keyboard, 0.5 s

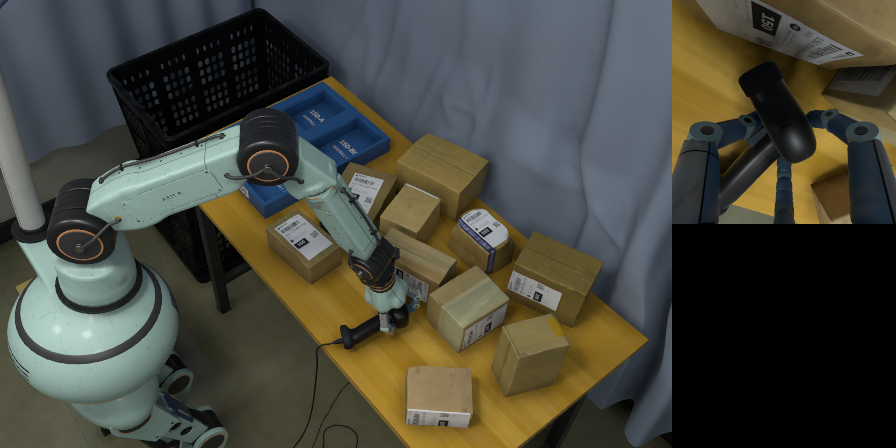R 124 1416 958, 24 96 12, 68 -8 -73, 51, tips 0 -32 146, 30 18 146, -28 17 146. Base. Camera 1467, -1 76 65, 100 1 0

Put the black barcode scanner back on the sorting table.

> f18 x15
